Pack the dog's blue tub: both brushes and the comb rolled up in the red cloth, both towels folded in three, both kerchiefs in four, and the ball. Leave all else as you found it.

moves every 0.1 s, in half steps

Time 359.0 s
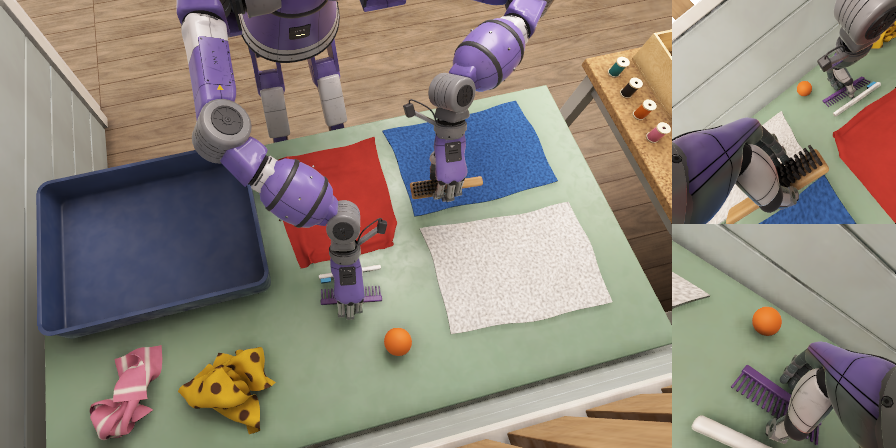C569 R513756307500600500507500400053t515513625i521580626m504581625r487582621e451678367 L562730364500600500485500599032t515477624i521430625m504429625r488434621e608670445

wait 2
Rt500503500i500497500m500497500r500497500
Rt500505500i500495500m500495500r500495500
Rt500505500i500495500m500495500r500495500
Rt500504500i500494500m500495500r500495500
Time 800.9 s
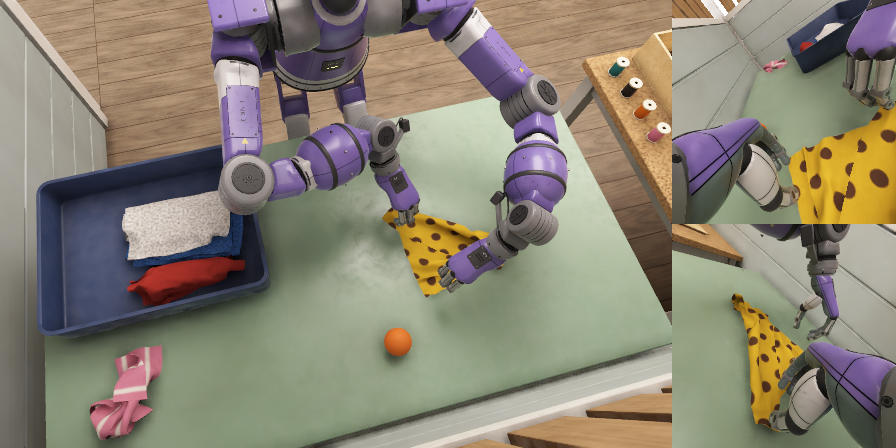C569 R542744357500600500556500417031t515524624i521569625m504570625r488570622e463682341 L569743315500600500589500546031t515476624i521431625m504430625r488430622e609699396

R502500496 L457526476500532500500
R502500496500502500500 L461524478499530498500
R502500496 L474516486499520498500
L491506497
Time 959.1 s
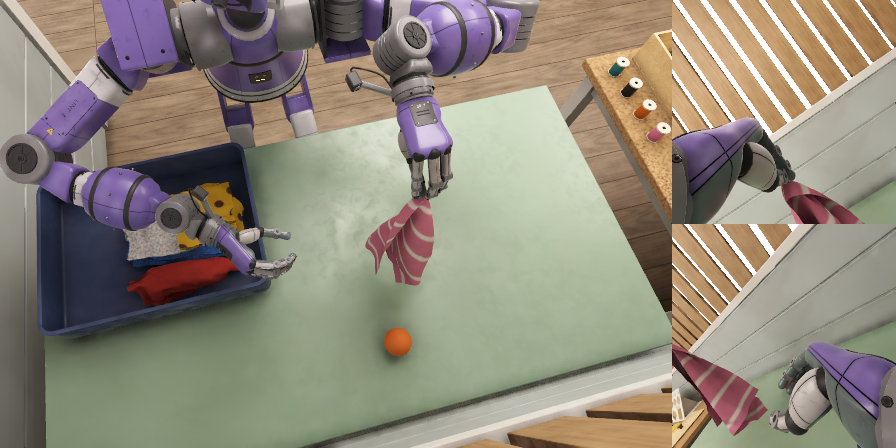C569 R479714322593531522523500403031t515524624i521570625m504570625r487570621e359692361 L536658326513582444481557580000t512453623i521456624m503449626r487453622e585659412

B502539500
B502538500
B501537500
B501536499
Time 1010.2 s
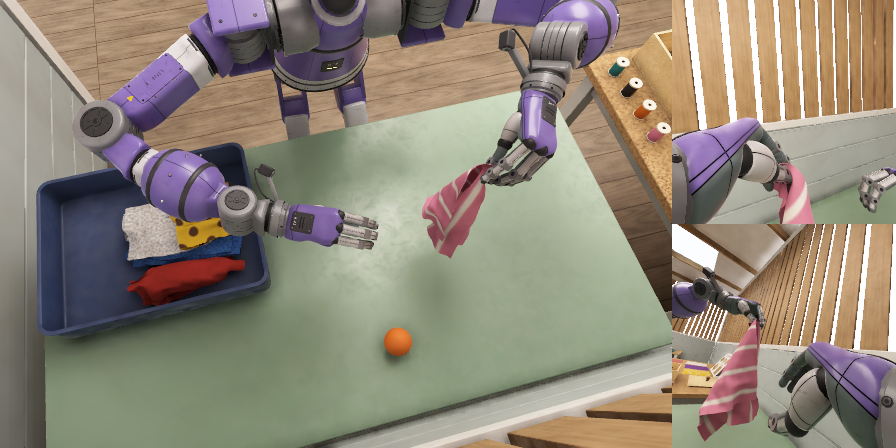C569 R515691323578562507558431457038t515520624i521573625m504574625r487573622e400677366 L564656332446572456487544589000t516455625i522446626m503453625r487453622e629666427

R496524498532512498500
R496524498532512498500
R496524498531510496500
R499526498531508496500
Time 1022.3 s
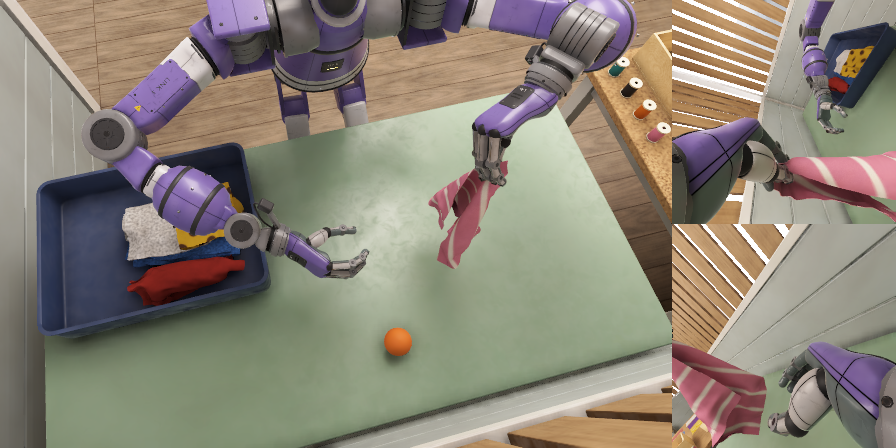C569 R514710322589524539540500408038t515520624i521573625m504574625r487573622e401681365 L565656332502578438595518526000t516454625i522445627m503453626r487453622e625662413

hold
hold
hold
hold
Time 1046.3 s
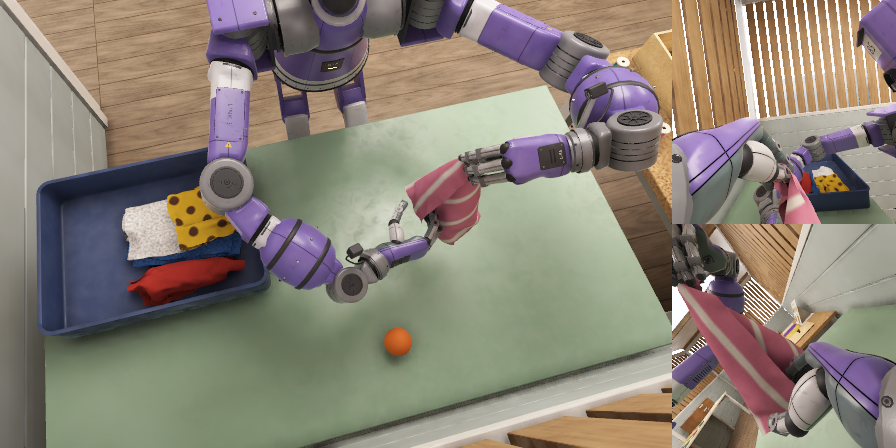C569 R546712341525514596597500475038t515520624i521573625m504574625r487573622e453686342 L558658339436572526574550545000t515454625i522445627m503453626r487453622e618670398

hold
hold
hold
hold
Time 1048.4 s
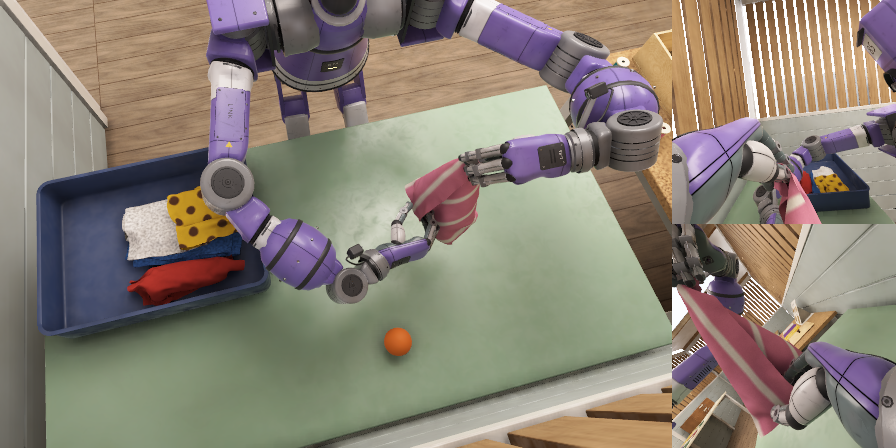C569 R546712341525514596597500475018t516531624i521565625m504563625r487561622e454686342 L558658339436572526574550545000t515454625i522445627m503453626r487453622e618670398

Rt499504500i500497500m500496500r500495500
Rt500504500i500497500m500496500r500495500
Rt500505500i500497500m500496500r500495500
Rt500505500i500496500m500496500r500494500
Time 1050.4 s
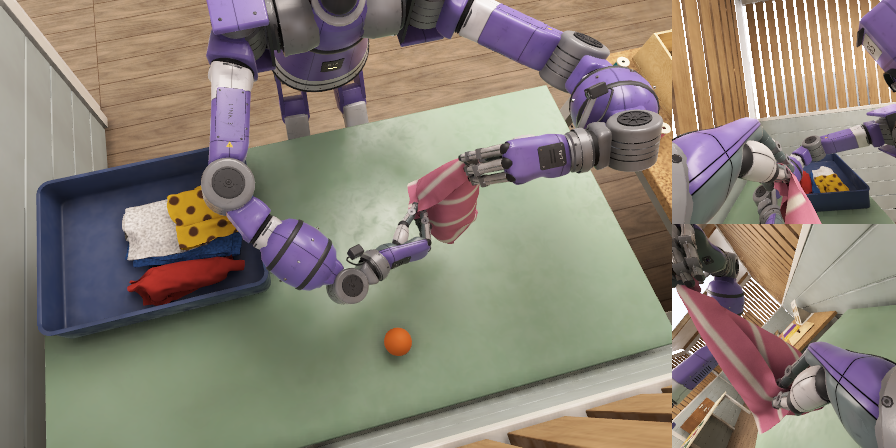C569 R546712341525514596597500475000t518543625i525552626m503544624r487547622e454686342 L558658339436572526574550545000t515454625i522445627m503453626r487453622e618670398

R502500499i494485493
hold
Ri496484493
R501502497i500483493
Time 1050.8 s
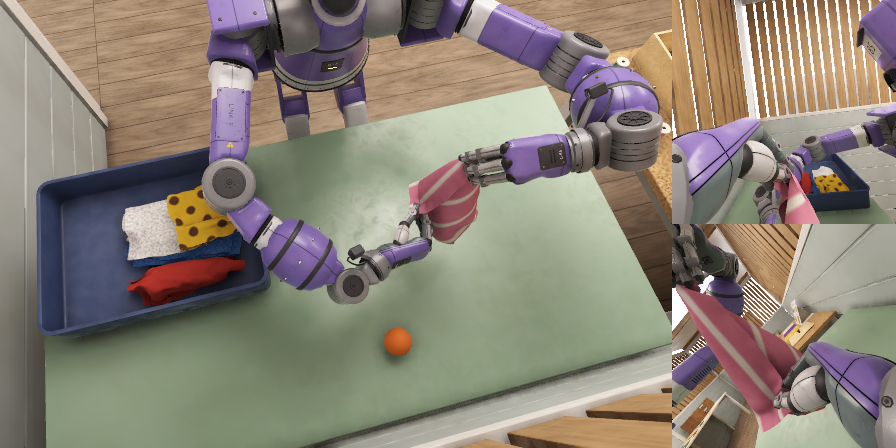C569 R546712341525514596597500475000t517544625i518554626m504545625r487547622e454686342 L558658339436572526574550544000t515454625i522445627m503453626r487453622e618670398

hold
R502500499
hold
hold
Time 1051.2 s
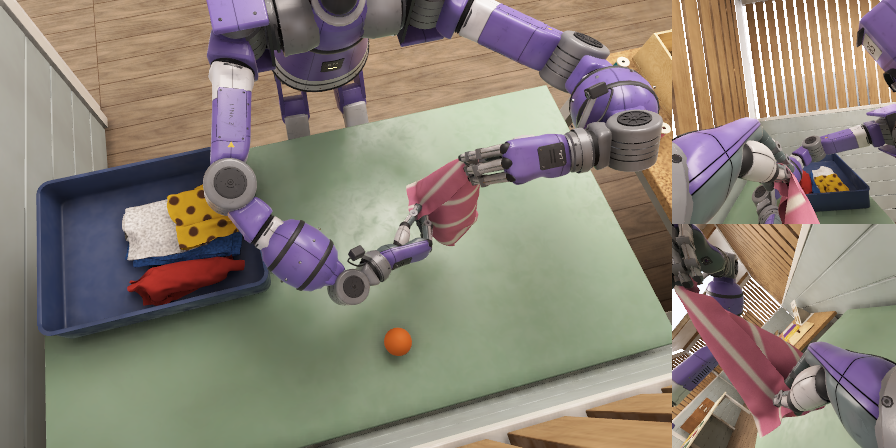C569 R547712340525514596597500475000t518545625i516555626m505543624r487547622e455686342 L558658339436572526574550544000t515454625i522445627m503453626r487453622e618670398

hold
hold
hold
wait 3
R493498497499510498500 L502500499498500501500
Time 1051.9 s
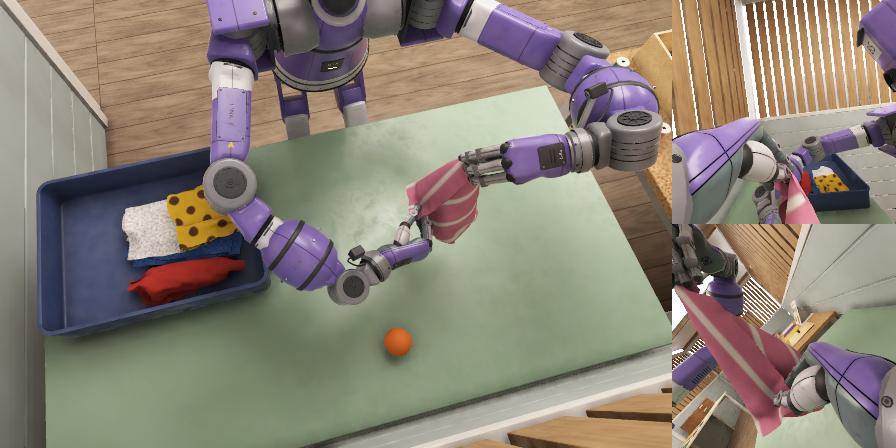C569 R547712340525514596597500475000t518545625i516555626m505543624r487547622e455686342 L558658339436572526574550545000t515454625i522445627m503453626r487453622e618670398

R487496495495522496500 L504500499494498502500
R483496492494526494500 L504500499493498500500
R484496494494524494500 L504500499493498500500
R486494493495524496500 L508500497493498500500
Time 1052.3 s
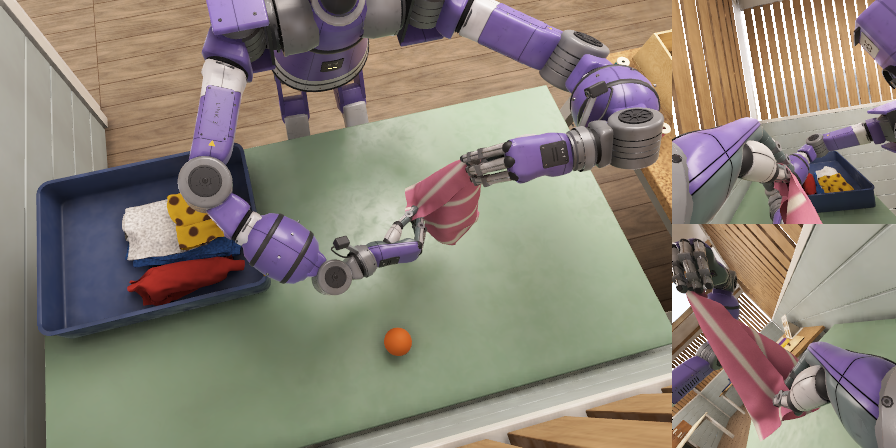C569 R544712339542516589591495459000t518545625i516555626m505543624r487547622e443686343 L559658338435573522574552543000t515454625i522445627m503453626r487453622e619671399

R486494493495526496500 L509500499493498500500
R486494493494526494500 L509500499493498500500
R486492493492526496500 L509502499493498500500
R487492492493524497500 L511502498493498500500
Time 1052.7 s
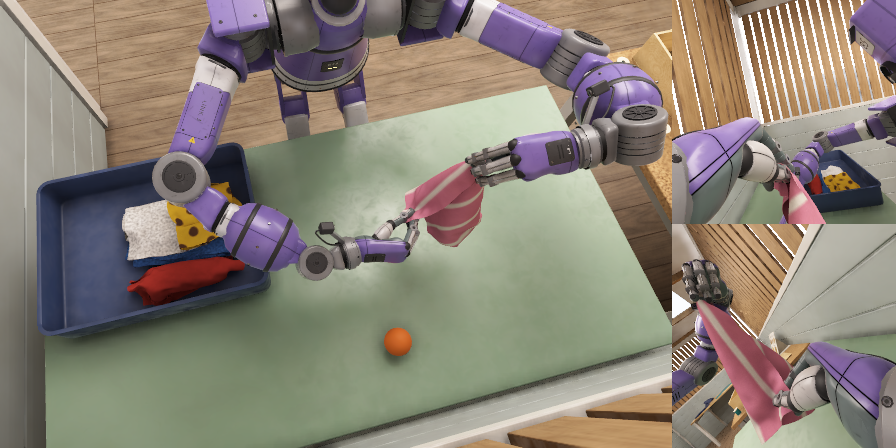C569 R542710337559519579581490442000t518545625i516555626m505543623r487547622e432686347 L561658338435574517573555541000t515454625i522445627m503453626r487453622e620671401

R487492492493524497500 L512502497492498498500
R489492491492524498500 L514502495492498498500
R489490491491526501500 L512502497492498498500
R491488490491526501500 L512504497492498498500
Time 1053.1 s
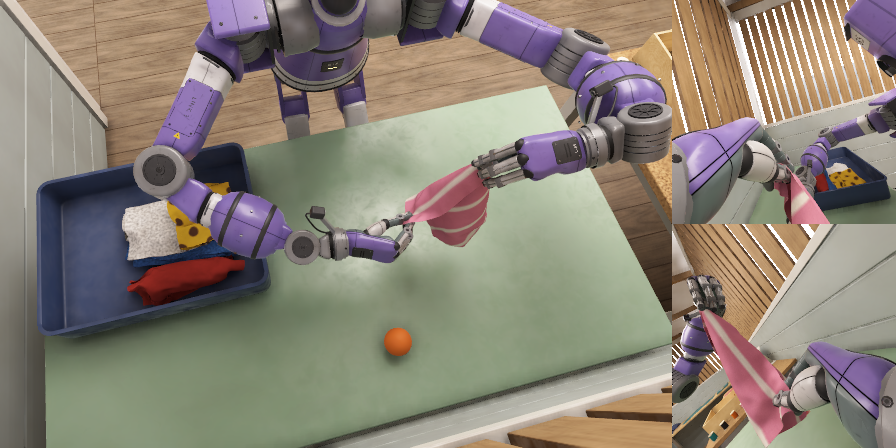C569 R540708334572523565569486429000t519545625i516555626m505543623r487547622e423686350 L564659337435576511573557539000t515454625i522445627m503453626r487453622e620672402

R492488491491524501500 L514504495492498498500
R492488491489522502500 L515504494491498497500
R493486490489524505500 L517504493491498497500
R495486489489524505500 L518504495489498498500
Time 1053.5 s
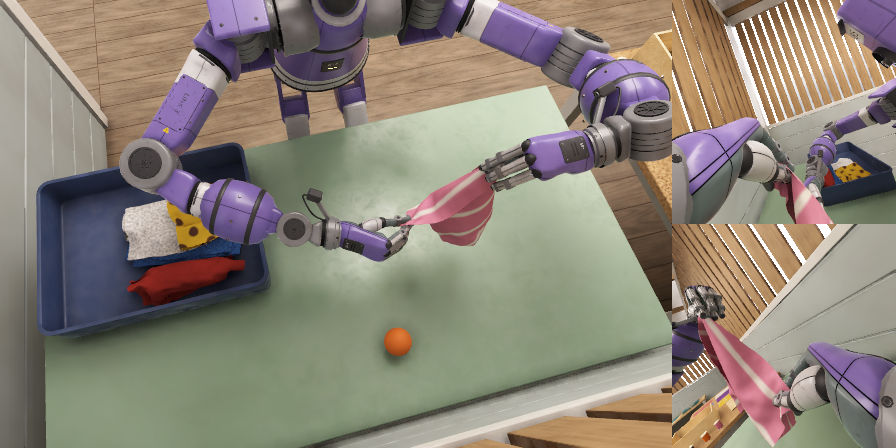C569 R538706331582529549555482419000t519545625i516555626m505542623r487547622e417686353 L567660335437577505573558536000t515454625i522445627m503453626r487453622e621672403

R498484489487522506500 L518504495489498498500
R499484488488520508500 L520504494491498497500e504496509
R499484488490520509500 L520506494491498497500
R502484489489520512500 L520506494489498495500
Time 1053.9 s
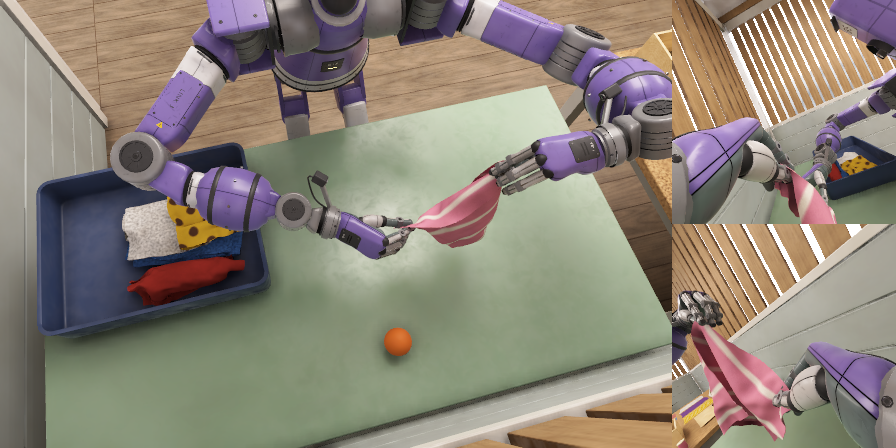C569 R538703328587538532543477413000t519545625i516555626m505542623r487547622e415682354 L571661334438579497574559533000t515454625i522445627m503453626r487453622e622672404

R505484489488520515500 L520506494489498495500
R505482489488518515500 L522506493491498497500
R505480489488518515500 L523508494492498496500
R507480488488516518500 L523508494491498494500
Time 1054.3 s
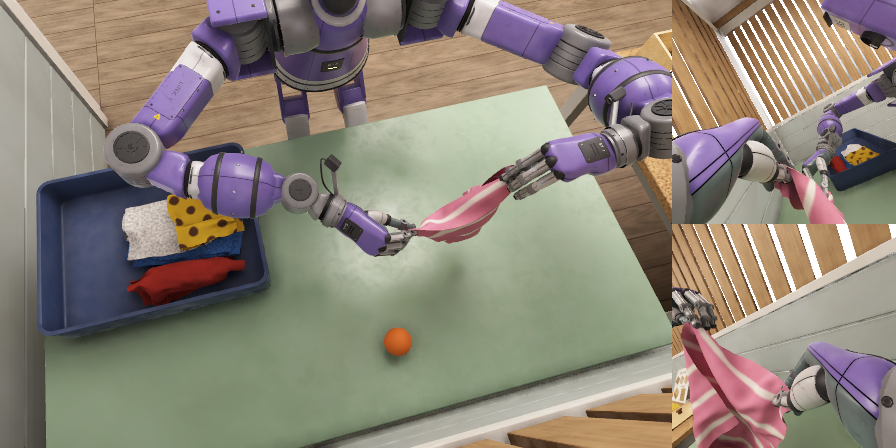C569 R539699325585550516533474409000t519545625i516555626m505542623r487547622e417672351 L576662332441580491575559530000t515454625i522445627m503453626r487453622e622672405

R507482488488516518500 L523508492491498494500
R507480488488516518500 L523510492493498493500
R508480487488516518500e528444488 L523512492493498493500
R508480487489514519500 L526510492491498494500
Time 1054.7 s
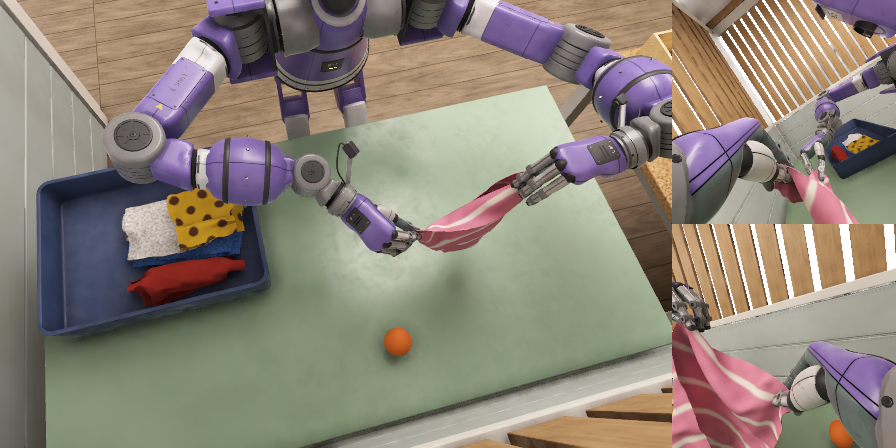C569 R540696322579561501526469408000t519545625i516555626m505542623r487547622e422661349 L581665330445582485578557527000t516454625i522445627m503453626r487453622e622672405

R508480487489514519500 L528510491493498493500
R508480487489514519500 L525512490493498493500
R509478484489512519500 L525514490492498491500
R510478483488510522500 L527514489492498491500
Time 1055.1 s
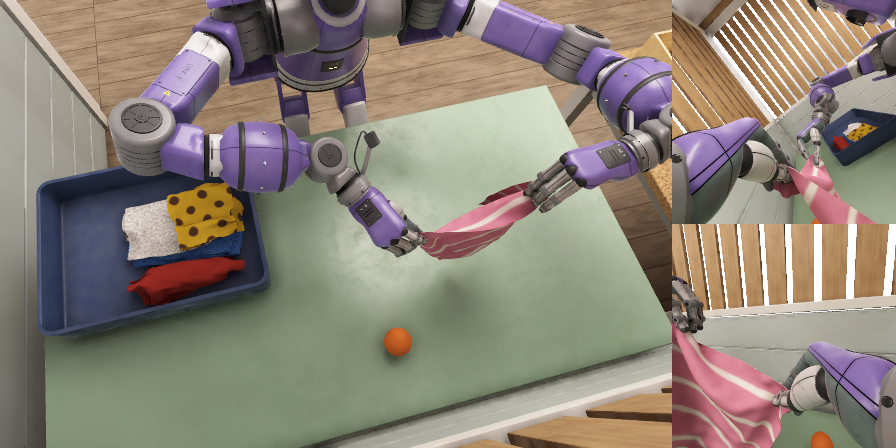C569 R541692318569572489521465409000t519545625i516555626m505542623r487547622e430650347 L587667328450584479580554525000t516454625i522445627m503453626r487453622e622672405

R512478482488510522500 L528512488490498492500
R514476481488510522500e544444504 L529514485492498491500
R515478480490508524500e546444507 L529516485491498490500
R516478477492506524500e547450509 L529516485491498490500
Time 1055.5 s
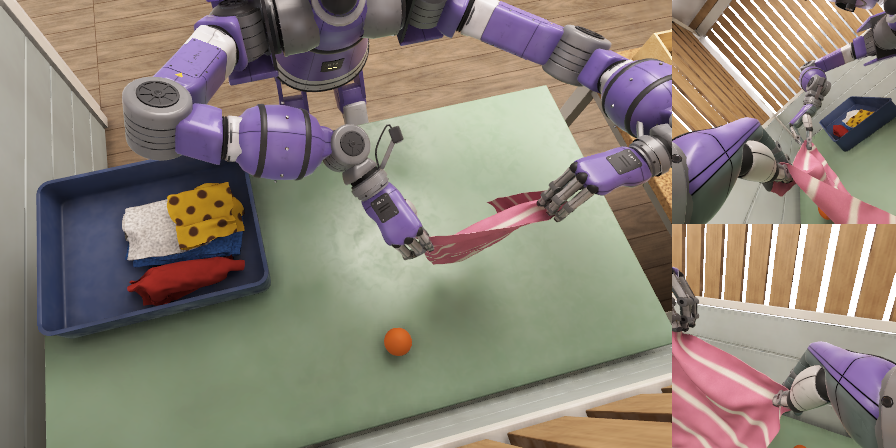C569 R544687314554581478522462410000t519545625i516555626m505542623r487547622e439639348 L594671324455585472583551522000t516453625i522445627m503453626r487453622e621672404

R519480478495504525500e548454511 L527518487492498491500
R521480481495502525500e551454514 L524516486492500491500
R523480480496502527500e550468510 L523518484493500490500
R523480480498502526500e547482505 L523516484493498490500
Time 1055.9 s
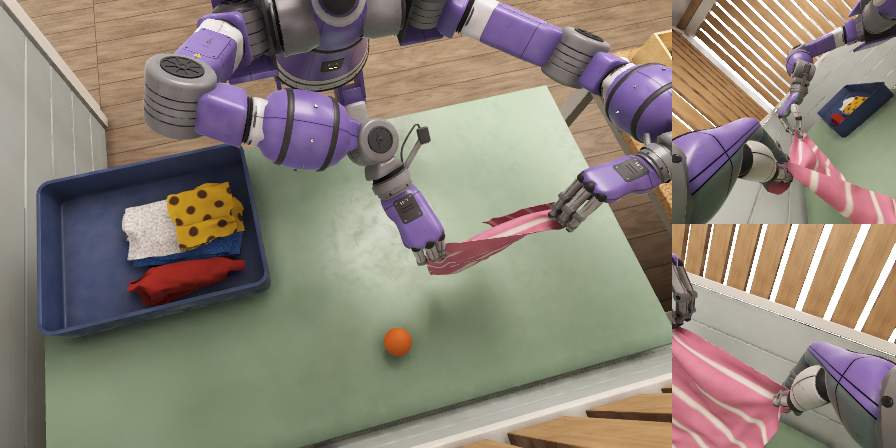C569 R547683309537589474527463411000t519545625i516555626m505542623r487547622e450630350 L600674321461586467586546520000t516453625i522444627m503453626r487453622e620671402

R523484480498502526500e548484506 L523516484494498492500
R524484482499500527500e552484509 L523516484493498493500
R522484483500500524500e547492505 L522516485494500492500
R514488488500500514500e527498501 L513510491496500493500
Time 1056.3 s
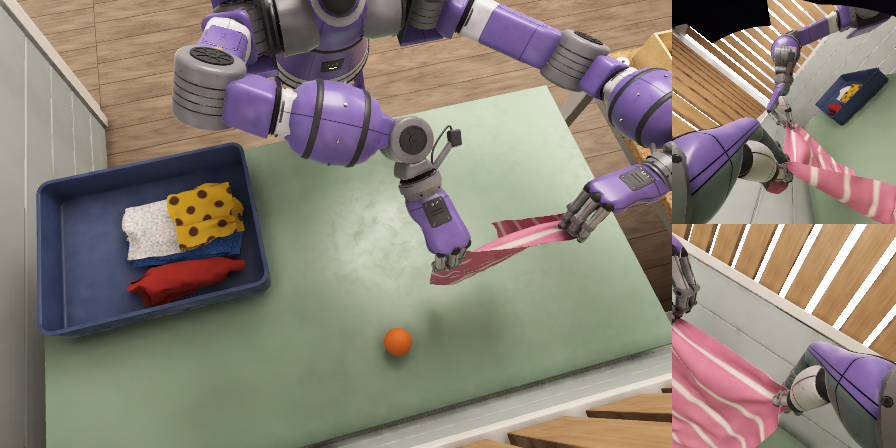C569 R552680305519595474533469411000t519546624i516555626m505541622r487547622e461627351 L605678318466587463589542519000t516453625i522444627m503453626r487453622e619671400

hold
hold
hold
hold
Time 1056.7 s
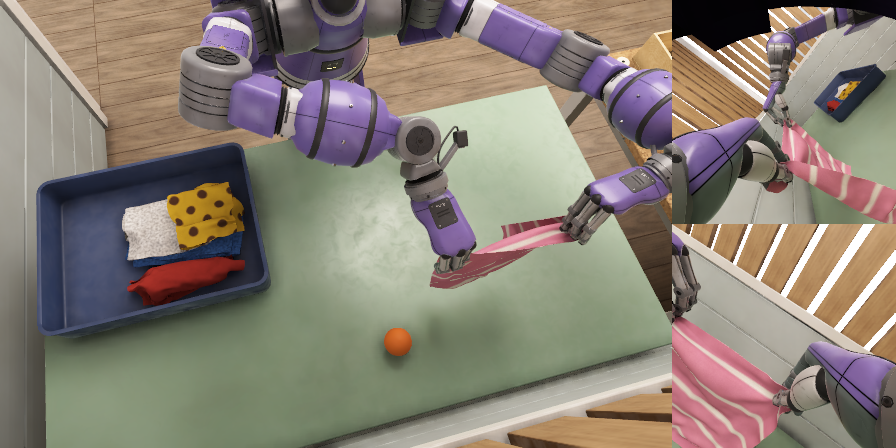C569 R552679304517595474534470411000t519546624i516555626m505541622r487547622e462627351 L605678317468587462589541518000t516453625i522444627m503453626r487453622e619671400

R500500500
hold
hold
hold
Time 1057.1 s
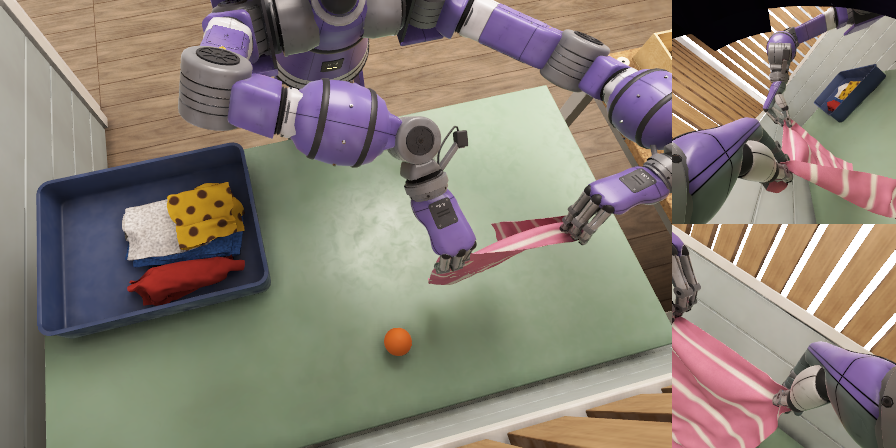C569 R552679304517595474534470411000t519546624i516555626m505541622r487547622e462627351 L605678317468587462589541518000t516453625i522444627m503453626r487453622e619671400

hold
hold
hold
hold
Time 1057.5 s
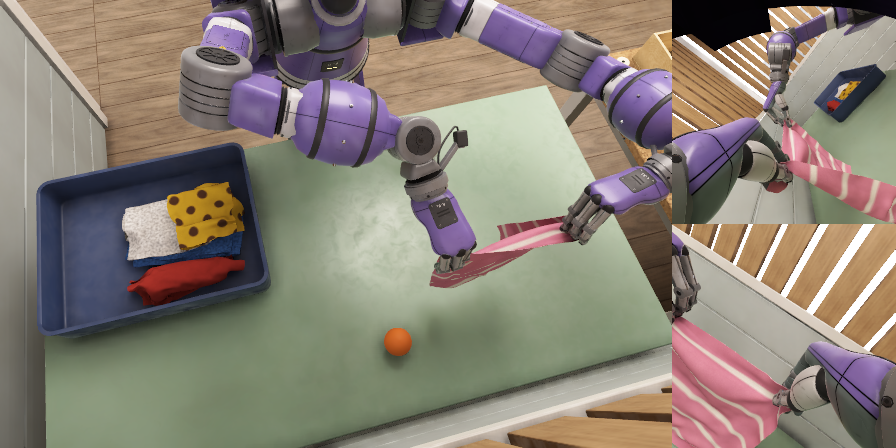C569 R552679304517595474534470411000t519546624i516555626m505541622r487547622e462627351 L605678317468587462589541518000t516453625i522444627m503453626r487453622e619671400

hold
hold
hold
hold
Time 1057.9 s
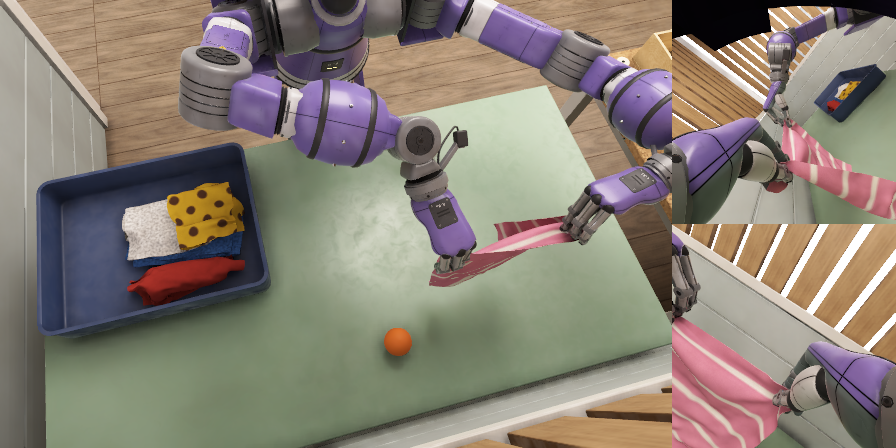C569 R552679304517595474534470411000t519546624i516555626m505541622r487547622e462627351 L605678317468587462589541518000t516453625i522444627m503453626r487453622e619671400

hold
hold
hold
hold
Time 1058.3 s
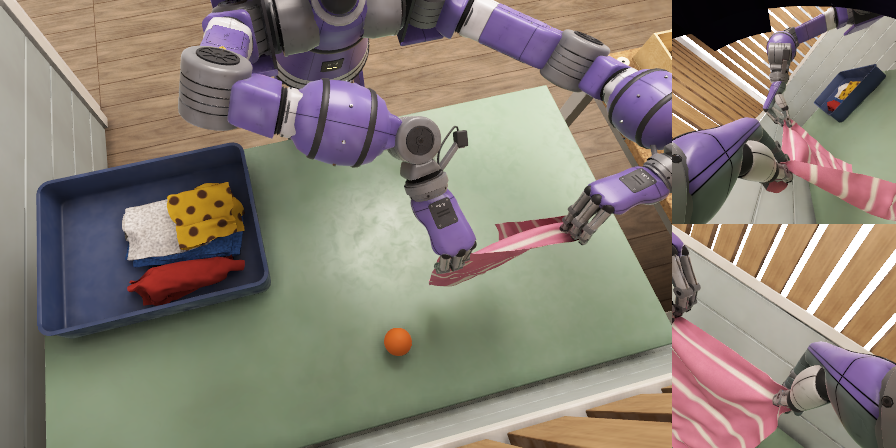C569 R552679304517595474534470411000t519546624i516555626m505541622r487547622e462627351 L605678317468587462589541518000t516453625i522444627m503453626r487453622e619671400

hold
hold
hold
R500504500 L500504500495506496500
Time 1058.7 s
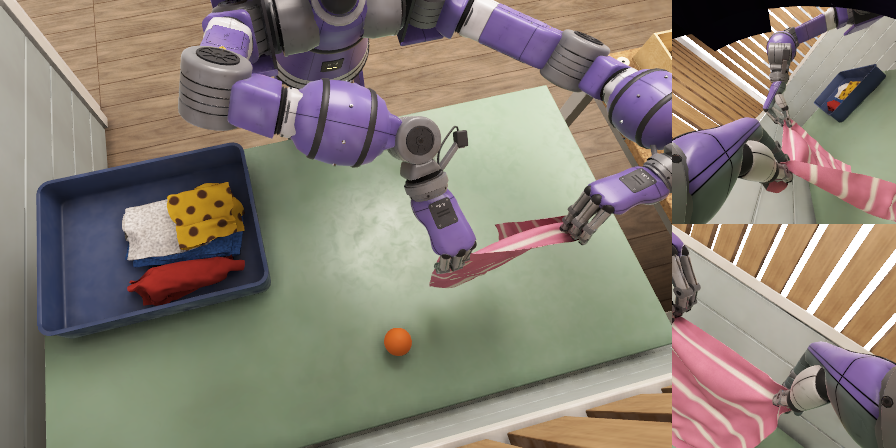C569 R552679304517595474534470411000t519546624i516555626m505541622r487547622e462627351 L605678317468587462589541518000t516453625i522444627m503453626r487453622e619671400

R500506500 L498506501491512490500
R499508498500502500500 L498508501488516486500
R499508498 L500508500488516486500
R502508499 L501508502488514486500
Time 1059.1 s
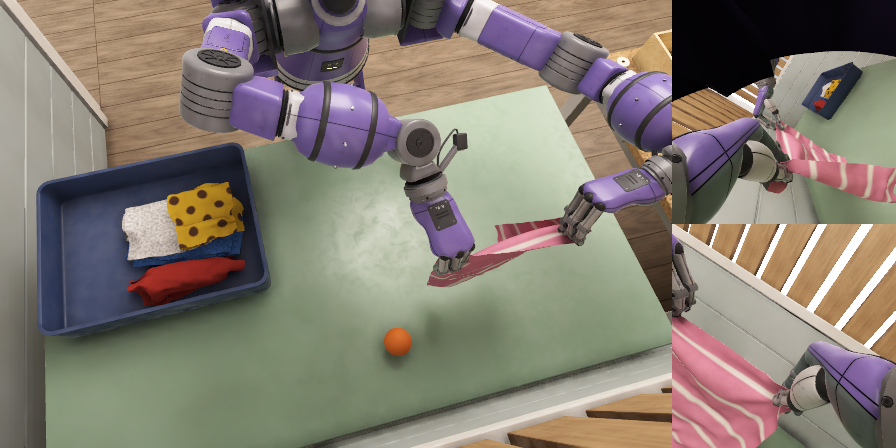C569 R552681304517595474533470411000t519546624i516555626m505541622r487547622e462628351 L605680317471586457594533504000t516453625i522444627m503453626r487453622e618671398

R502508499 L499508503489514488500
R500506500500502500500 L499508503489516488500
R500506500 L500508500488516486500
R500508500 L500508500487514487500
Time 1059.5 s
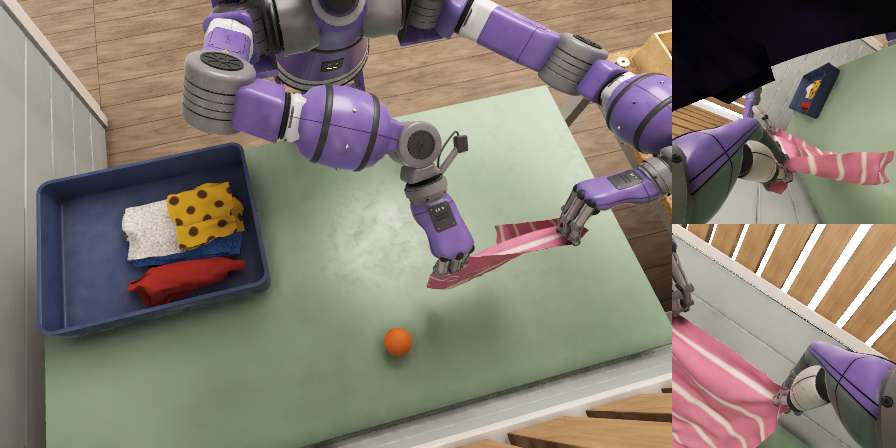C569 R552683304517595474532470410000t519546624i516555626m505541622r487547622e462629350 L605682317474584453597524490000t516453625i522444627m503453626r487453622e618670397

R499508498 L500508500487514487500
R499506498500502500500 L500510500488514486500
R502506499 L498508501489514488500e501496502
R502508499 L499510503489516488500e502494506
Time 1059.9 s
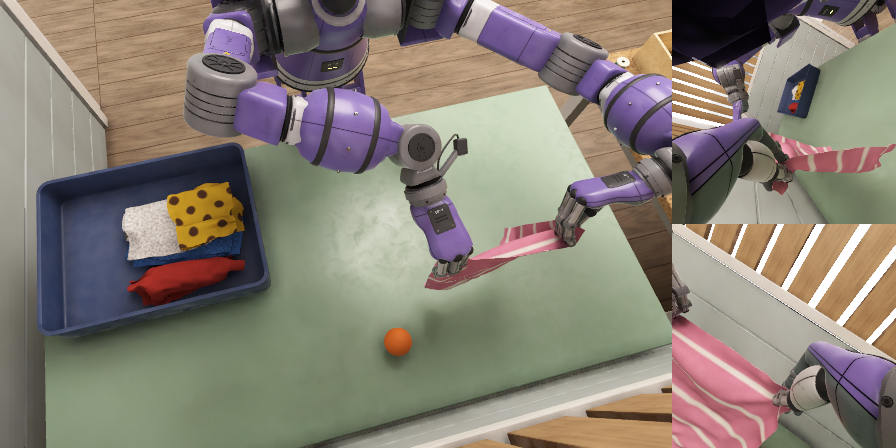C569 R552684303517595474531470410000t519546624i516555626m505541622r487547622e463629350 L605684317477582448597513478000t516453625i522444627m503453626r487453622e618670397

R500508500502502499500 L501508502488516486500e499498503
R500506500 L500508500488514486500e500502500
R499506498 L498508501489514488500e501502502
R499508498 L498508501489516488500
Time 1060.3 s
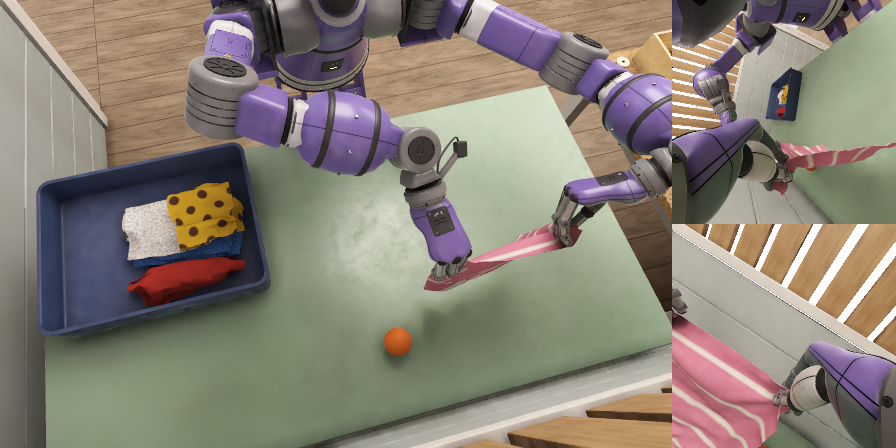C569 R552686303517595475530470409000t519546624i516555626m505541622r487547622e463630350 L605686317478579443594502467000t516453625i522444627m503453626r487453622e618670398

R500508500 L500508500487516487500
R502508499500502500500 L500510500487514487500
R502508499 L501510502488514486500
R500506500 L501508502489514488500
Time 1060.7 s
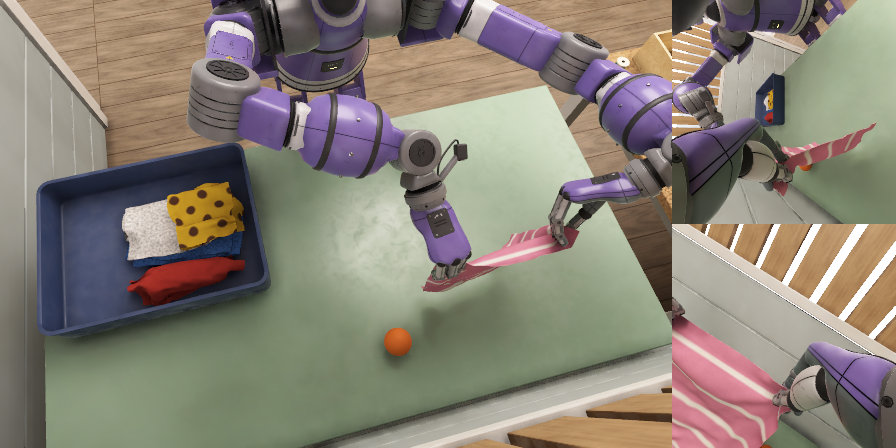C569 R552688303517595474530470409000t519546624i516555626m505541622r487547622e464631349 L605687317479576438589489457000t516453625i522444627m503453626r487453622e618671398

R499506498 L499508503489514488500
R499504498500502500500e498510494
Re497508495 L500502500
L500502500500502500500
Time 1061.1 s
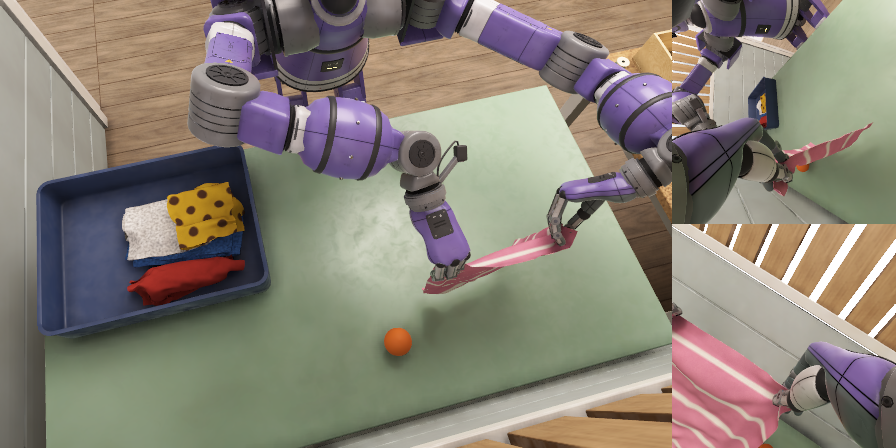C569 R552688303517595474529470409000t519546624i516555626m505541622r487547622e464633348 L605688317479574436587483453000t516453625i522444627m503453626r487453622e619671399

L500502500
hold
hold
hold
hold
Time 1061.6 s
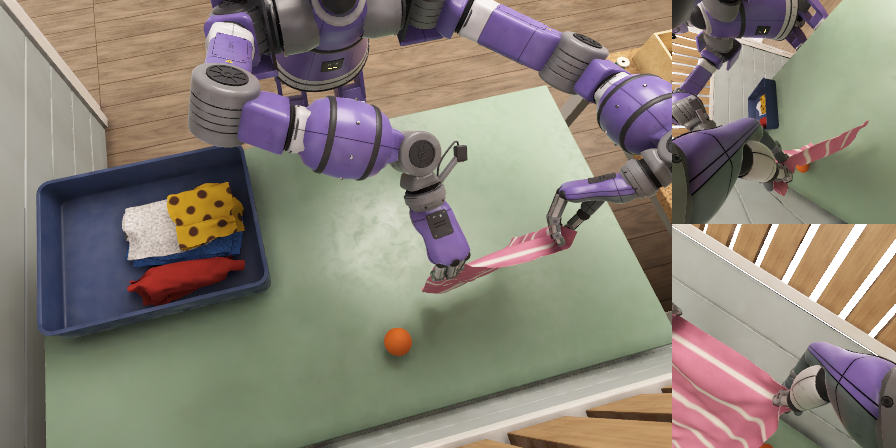C569 R552688303517595474529470409000t519546624i516555626m505541622r487547622e464633348 L605688317479574436586483452000t516453625i522444627m503453626r487453622e619671399

R498512501 L500512500
R499526503503500501500 L499524503
R499532506504500502500 L501530504
R497528509 L499528506
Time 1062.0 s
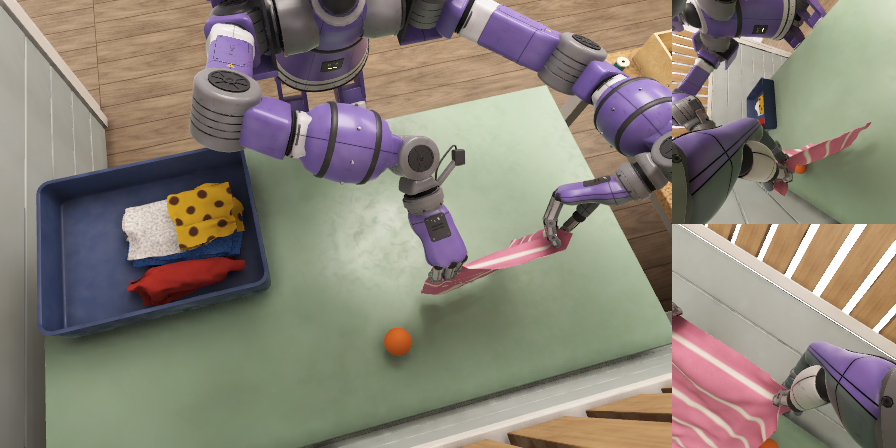C569 R552693304516596476529472409000t519546624i516555626m505541622r487547622e464635347 L605693318479574436586483452000t516453625i522444627m503453626r487453622e619674400

R494526516504500502500 L496528515
R492526524507498503500e497500499 L493524522
R491520533e494496502 L493520529500498500500
R489514537504496502500e489494502 L492516534503498501500
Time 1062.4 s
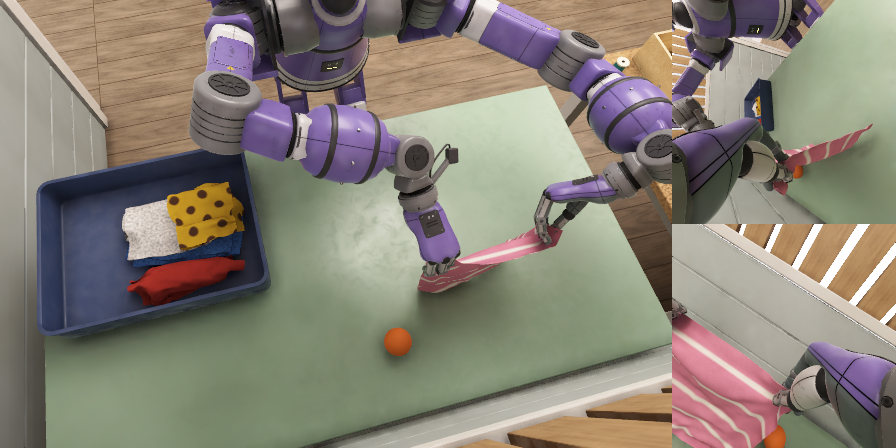C569 R551698309515597479530475408000t519546624i516555626m505541622r487547622e463635347 L604698322480574436587483453000t516453625i522444627m503453626r487453622e622677406

R488512539506496501500 L489514541
R488512539506496501500 L489510541503500501500
R490512538504496502500 L488512539503498501500
R490512538504496502500 L488512539504498502500
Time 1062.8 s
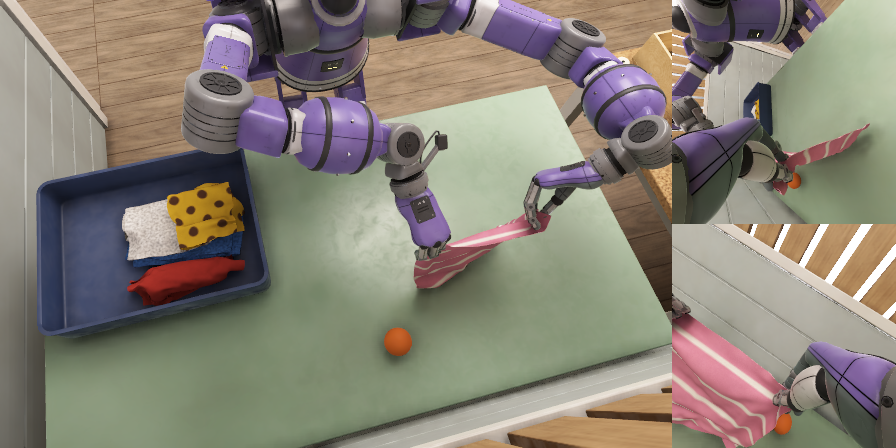C569 R548701317515597482533478408000t519546624i516555626m505541622r487547622e461635347 L602701331480575437587484454000t516453625i522444627m503453626r487453622e626679416

R489512541506498501500 L489514541504498502500e513494544
R490514538506498501500 L490514538504498502500
R490516538504496502500e499496503 L490516538505498504500
R491518537504496502500e501498502 L490516536506498506500
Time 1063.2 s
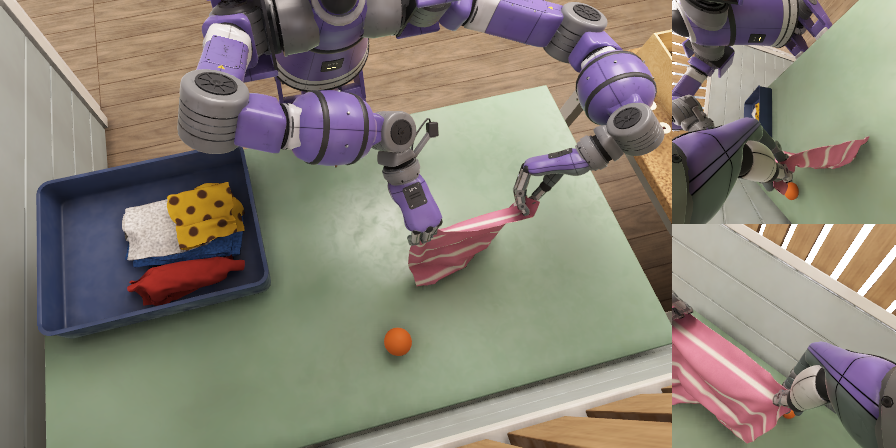C569 R546704326514598486536481408000t519546624i516555626m505541622r487547622e459635347 L599704339480577439588487455000t516453625i522444627m503453626r487453622e628678425

R491518537504498502500e501496502 L490516536509496506500
R489518537504498502500e503500501 L490518536510494508500
R490520538505498504500 L491520537511494509500
R490518536505498504500 L491518537511494509500
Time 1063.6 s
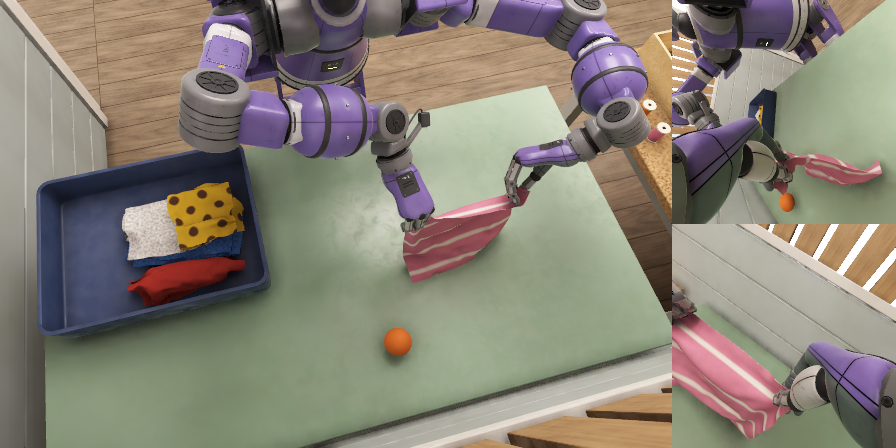C569 R544708335513599489537485409000t519546624i516555626m505541622r487547622e460635347 L597708347478580444591495458000t516453625i522444627m503453626r487453622e629677433

R491520537505498504500 L491520537512494511500
R491518533504498502500 L491518533511494509500
R495512521 L495512521509496506500
R497504507
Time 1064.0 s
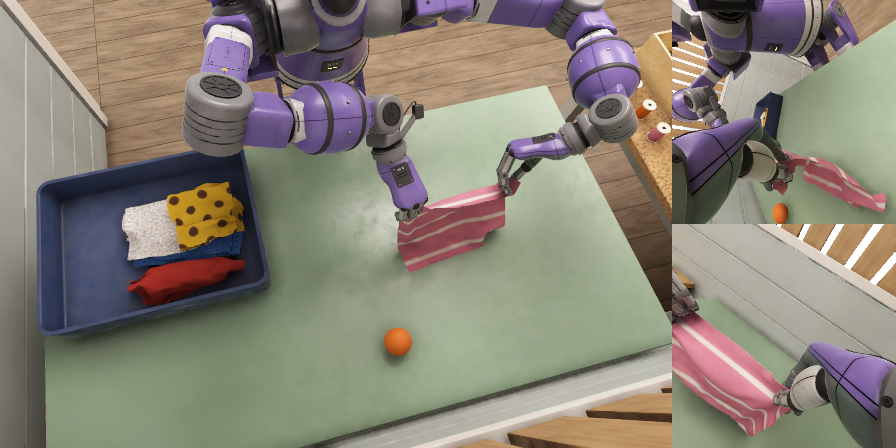C569 R542711341511599491539488409000t519546624i516556626m505541622r487547622e461636347 L595712355476583449592504462000t516453625i522444627m503453626r487453622e630676438

hold
hold
hold
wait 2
R499494503 L498488504497500499500
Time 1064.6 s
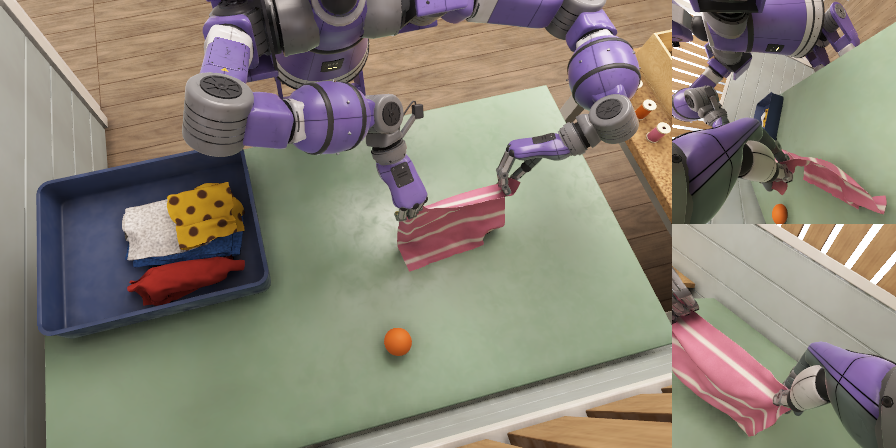C569 R542711341511599492539488409000t519546624i516556626m505541622r487547622e461636347 L595712354475583450592504462000t516453625i522444627m503453626r487453622e630676438

R499490506500498500500 L497476507496502501500
R497488509500496500500 L496472512496504501500
R495490511502494499500 L496474515496504501500
R494492516502494499500e489488505 L495480518494504499500
